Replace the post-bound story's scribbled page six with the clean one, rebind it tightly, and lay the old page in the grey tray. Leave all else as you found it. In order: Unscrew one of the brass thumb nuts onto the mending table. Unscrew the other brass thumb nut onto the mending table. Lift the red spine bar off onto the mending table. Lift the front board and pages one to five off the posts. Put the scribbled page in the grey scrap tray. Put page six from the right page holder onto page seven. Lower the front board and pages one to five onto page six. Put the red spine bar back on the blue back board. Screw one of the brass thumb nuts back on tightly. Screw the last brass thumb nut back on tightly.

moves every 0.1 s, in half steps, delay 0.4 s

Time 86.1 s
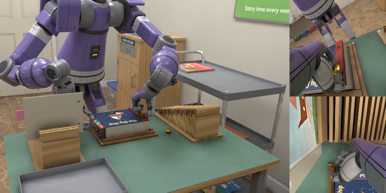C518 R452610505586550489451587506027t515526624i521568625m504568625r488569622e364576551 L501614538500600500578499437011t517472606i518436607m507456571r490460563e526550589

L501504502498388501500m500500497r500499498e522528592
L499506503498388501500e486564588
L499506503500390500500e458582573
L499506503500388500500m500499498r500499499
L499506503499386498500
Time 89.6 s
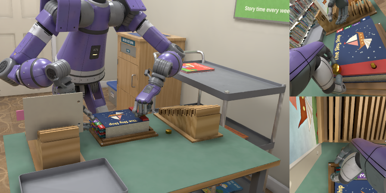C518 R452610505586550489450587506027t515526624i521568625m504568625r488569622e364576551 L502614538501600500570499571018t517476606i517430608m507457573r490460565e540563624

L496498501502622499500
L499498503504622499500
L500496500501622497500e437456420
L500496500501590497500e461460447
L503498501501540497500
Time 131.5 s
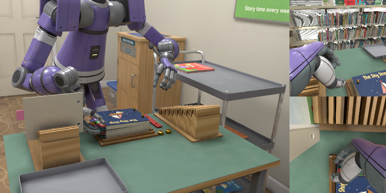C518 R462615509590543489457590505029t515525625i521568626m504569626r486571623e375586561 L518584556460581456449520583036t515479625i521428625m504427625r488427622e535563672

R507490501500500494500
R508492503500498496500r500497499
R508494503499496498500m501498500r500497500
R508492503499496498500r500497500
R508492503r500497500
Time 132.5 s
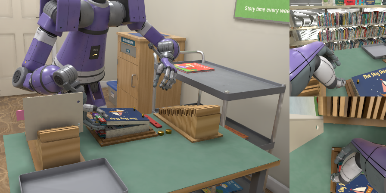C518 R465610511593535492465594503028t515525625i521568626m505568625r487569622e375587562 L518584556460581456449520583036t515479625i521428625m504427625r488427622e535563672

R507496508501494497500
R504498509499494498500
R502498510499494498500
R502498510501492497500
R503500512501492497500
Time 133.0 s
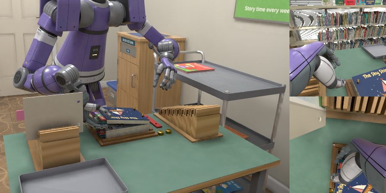C518 R468609512594533496467595501028t515525625i521568626m504568625r487569622e376587561 L518584556460581456449520583036t515479625i521428625m504427625r488427622e535563672

R500500511501494497500
R501498513501494497500r500498499
R500498511499492498500m501500500
R500500511499492498500
R500500511501494497500
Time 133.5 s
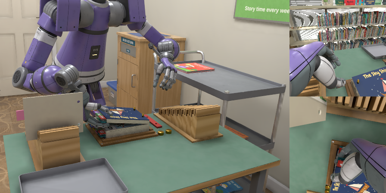C518 R469609515595531502469595499028t515525625i521568626m504568625r487569622e375586561 L518584556460581456449520583036t515479625i521428625m504427625r488427622e535563672

R500498511501494497500
R500498511501492497500
R500498511501492497500
R501500513501494497500m499500500
R500500511501494497500
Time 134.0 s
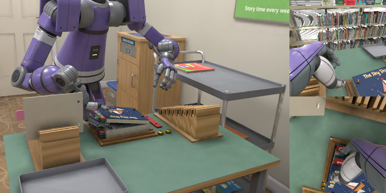C518 R469609518596528508472596497028t515525625i521568626m505568625r487569621e374586562 L518584556460581456449520583036t515479625i521428625m504427625r488427622e535563672

R501500513501492497500
R500498511499492498500
R500498511499492498500
R500498511502494499500m500499500
R501500513502494499500
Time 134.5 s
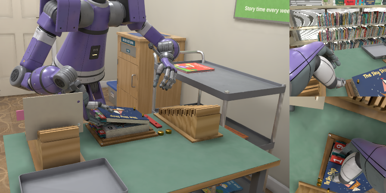C518 R469608521595526515474597496028t515525625i521568626m504569625r487569621e373585562 L518584556460581456449520583036t515479625i521428625m504427625r488427622e535563672

R501500513501494497500r500497500
R500500511501492497500
R500500511501492497500
R500498511499494498500
R500498511500494500500
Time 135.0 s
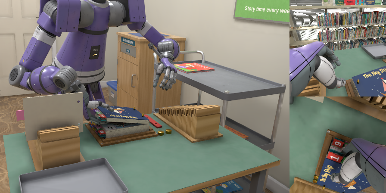C518 R469608524595525521476597494029t515525625i521568626m504569625r487569621e372585562 L518584556460581456449520583036t515479625i521428625m504427625r488427622e535563672

R500500511502494499500m501499500
R500500511502494499500
R498500512501494497500r501498500
R498500512499494498500
R500500511500494500500m500498499
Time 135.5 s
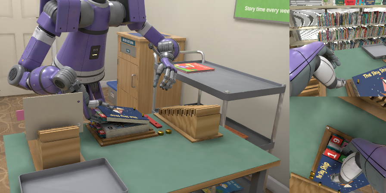C518 R469608527593523527478597493029t515525625i521568626m504569625r487568622e371584562 L518584556460581456449520583036t515479625i521428625m504427625r488427622e535563672

R500498511502494499500r500499499
R500498511502494499500m499498499
R498500512501492497500
R498500512r499499499
R500500506500498500500
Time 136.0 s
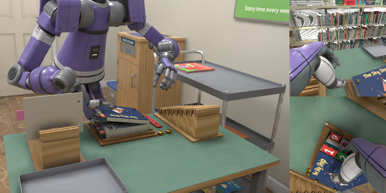C518 R469608530592522532479598492028t515525625i521568626m505568625r488568622e370584562 L518584556460581456449520583036t515479625i521428625m504427625r488427622e535563672

hold
Rr500499500
Rm500499500
Rt500505500i500495500m501500500r500501501 L500500500501500502500
Rt500506500i500494500 L500500500504498511500
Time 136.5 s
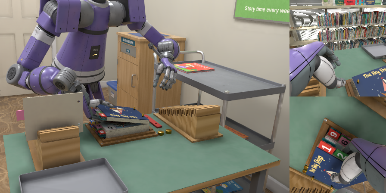C518 R468608533591521536481598492028t515525625i521568626m504568625r487568621e369583562 L518584556460581456449520583036t515479625i521428625m504427625r488427622e535563672

R500500500502498499500t500506500i500499500 L500502500510494520500
Rt500505500 L502504499515492526500
Rt500502499i500495499m499500500r500499500 L502504499516492530500
Rt501509497i500489498m499497499r500498499 L500504500515494533500
Rt502518493i499484496m500494498r500496499 L501504497515492533500
Rt503527488i499480493m500491497r501496499 L501504497515492533500
R500498500t503524489 L500504500517492532500
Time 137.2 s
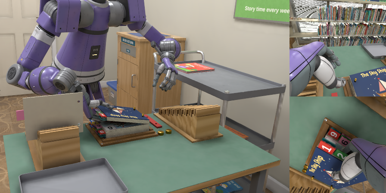C518 R468608533590520537481598492022t515532625i521568626m505569625r487570622e370583561 L518584556451578460444507582036t515479625i521428625m504427625r488427622e536563670

Ri499480493r500497499 L500504500517492532500
Rt503523490 L500504500515492533500
Rm501493498 L500506500515492531500
L500506500517492532500
L500506500517492532500
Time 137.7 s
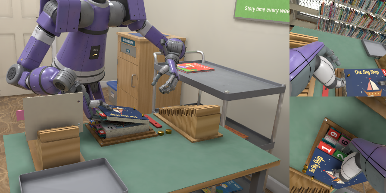C518 R468608533590521537481598492013t515538622i521564626m504566624r488567621e370583562 L517585556432565467441477577036t515479625i521428625m504427625r488427622e538563666

R500498500503500497500 L498506501517494532500
R500498500507500484500 L498506501517492532500
R498498501511500474500 L498506501515492531500
R498498501511500470500 L498506501515492531500
R500496500511500470500t503524489i500480493m500494498 L498508501517492532500
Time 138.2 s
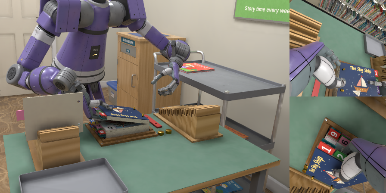C518 R468608533590521537481598492012t515537623i520564626m504565624r487566621e370583561 L517586556417547470447449568036t515479625i521428625m504427625r488427622e538565662

R500494500513500469500t503525488r500499500 L498508501517492532500
R498494501512502471500t503526488i500481493 L498506501513494527500
R500494500508502482500i499481493 L498502501509496516500
hold
L500500500500500500500
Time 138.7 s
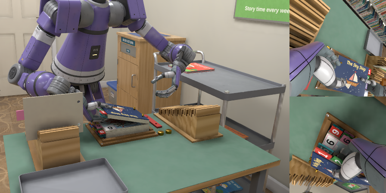C518 R468607533592498538501600501014t515535624i521563625m504565624r487565620e369584567 L516587556408525469462426555036t515479625i521428625m504427625r488427622e537567659

hold
hold
hold
hold
R503496501503500490500m500493498r501498500
R501494502506500483500
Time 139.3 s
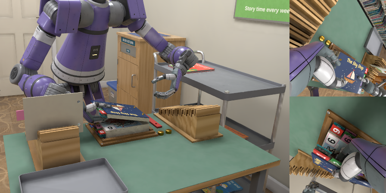C518 R468606532592487538512599505015t516536623i522565626m504566624r487565621e369585569 L516587556407514467470418548036t515479625i521428625m504427625r488427622e537568658

R501490502509500479500
R501488502
R503484501503500492500
R503482503500500496500r500497499
R503484501501500497500
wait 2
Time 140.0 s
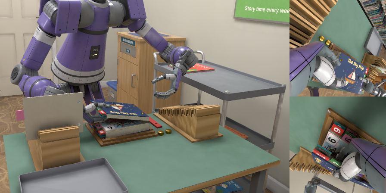C518 R467605532591481538517598508016t516536623i522566626m504567624r488566621e370585570 L516587556407515467470418549036t515479625i521428625m504427625r488427622e537568658

hold
R498500501
L500500500501500502500
R500494500 L498502501505498513500
R500490500501502497500 L498504501512494525500
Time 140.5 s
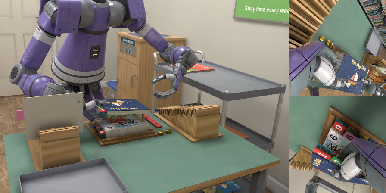C518 R468603532591481538517598508014t515536623i522564626m504566624r488565621e369585569 L516587556407515467470418549036t515479625i521428625m504427625r488427622e537568658

R500486500500502496500 L498508501517492532500
R499482503 L496506501517492532500
R499466503498500501500 L494506502515492533500
R498450501498500505500 L496506501515492533500
R500440500497500508500 L496506501517492532500
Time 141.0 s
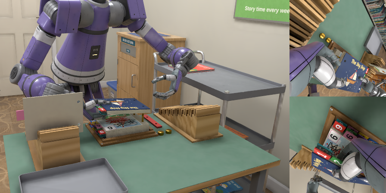C518 R467602532591481537518598508014t515536623i522564626m504566624r488565621e369585570 L515587556406507466477413544036t515479625i521428625m504427625r488427622e536568658

R499438498497500508500 L496506501517492532500
R498448501499500507500 L494508502517492532500
R500462500498500505500 L494506502515492531500
R500478500 L496504501513494527500
L496502501510496520500
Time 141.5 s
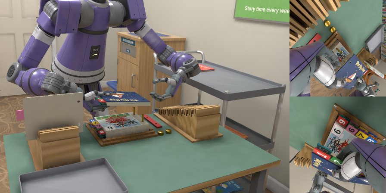C518 R467594532591483537516599506014t515536623i522564626m504566624r488565621e366583567 L515588556410487460500405531036t515479625i521428625m504427625r488427622e534571656

L498502501506498510500
hold
hold
hold
R500498500
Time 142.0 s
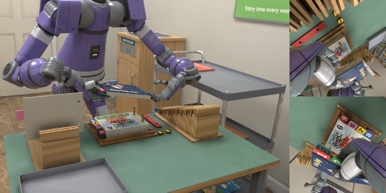C518 R467584532592490537510599503014t515536623i522564626m504566624r488565621e365581562 L514589556419468450526405518036t515479625i521428625m504427625r488427622e532574656

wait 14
Rt503525488
hold
hold
hold
Rt503525489
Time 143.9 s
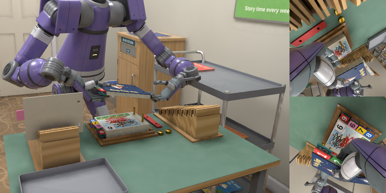C518 R467584532592489537510599503014t515536623i522564626m504566624r488565621e365581562 L514589556420468450528405517036t515479625i521428625m504427625r488427622e532574656

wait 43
L475508491
L451514479
L440510475
L442504474
L446498474
L449494475
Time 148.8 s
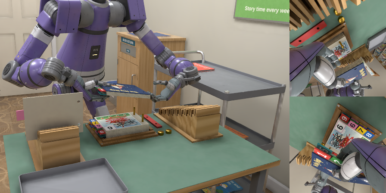C518 R467584532592489537510599503014t515536623i522564626m504566624r488565621e365581562 L512590556420468450528405517036t515479625i521428625m504427625r488427622e531574655

L454492477
L457492479e495506487
L462492481497500499500e497504488
L472494485
L486496493500500500500
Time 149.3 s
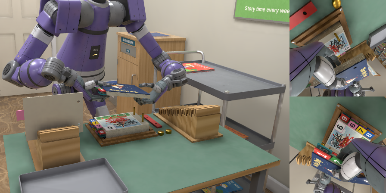C518 R467584532592489537510599503014t515536623i522564626m504566624r488565621e365581562 L497590549420467450528405517036t515479625i521428625m504427625r488427622e527579652

hold
hold
hold
Lt500494500i500504500m500505500r500506500
Lt500489500i500510500m500510500r500511500
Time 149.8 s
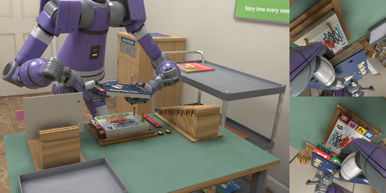C518 R467584532592489537510599504014t515536623i522564626m504566624r488565621e365581562 L488588544420467450527406518036t515479625i521428625m504427625r488427622e526580649

Lt500488500i500511500m500512500r500512500
Lt500498499i500504500m500502500r500504500
Lt501490497i500504499m500501499r500503500
Lt502480493i500508497m500503498
Lt503470488i500515495m500509497r500503500
Li500515494r500507497
Rr500498500 Li499516494m500508497r500508497
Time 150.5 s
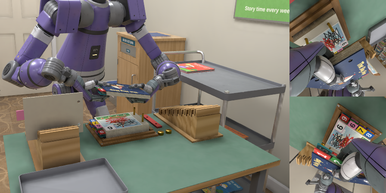C518 R467584532592489537510599503014t515536623i522564626m504566624r488565621e365581562 L488588544420467450527406518017t515469625i521437625m504437625r488438622e526580649

Li499516494m500508497
Lr501506498
Rr500497499
Lt502473488m501507497
hold
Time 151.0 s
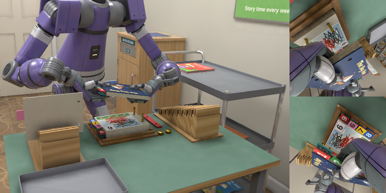C518 R467584532592490537510599504014t516536623i522565626m504565624r488565621e365581562 L488588544420467450527405518012t516465624i521438625m504438625r487439622e526580649

hold
hold
hold
hold
hold
hold
hold
hold
hold
hold
hold
Rt502526488
hold
hold
hold
Lt501473488
hold
hold
hold
hold
hold
hold
hold
hold
hold
hold
hold
hold
hold
hold
Rt501526488
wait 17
Rt502522490i499483494m500495498r500498500
Rt500509497i499493498m500498499r500499500
Rt500499500i500501500m500501500r500501500
Rt500499500i500501500m500501500
R500500500t500499500i500501500m500502500r500502500 Lm500508497
Rt500498500i500501500m500502500r500503500
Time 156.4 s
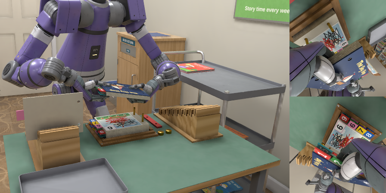C518 R467584532592490537510599504014t515536623i522565626m504565624r488565621e365581562 L488588544420467450527405518012t516465624i521438625m504438624r488439622e526580649

Rt500497500i500502500m500503500r500503500
Rm500502500r500501500
Rt500499500m500499500r500499500 L498498501
Ri500500499m500497500
Rm500496500
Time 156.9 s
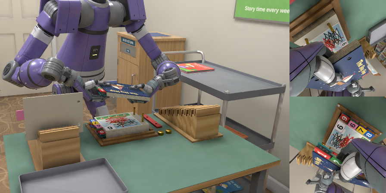C518 R467583532592489537510599504020t515533623i522568626m504568625r488567621e365581562 L489589544420467450527405518012t516465624i521438625m504438624r488439622e526580649

hold
R497500499
R487500494i500499501
R473500487m500498499
R462498481
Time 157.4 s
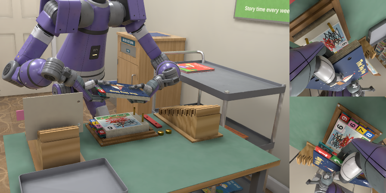C518 R467584532592489537511599504023t515531623i522569625m504568625r488567621e365581562 L488589544420468450527405518012t516465624i521438625m504438624r488440622e526580649

R452498476m500498499e480488510
R446498474502502499500
R449500475501502502500m501500500
R455506473499504507500t500497500m500501501
R462512470497510514500t500496500m500502501r500501500 L500498500
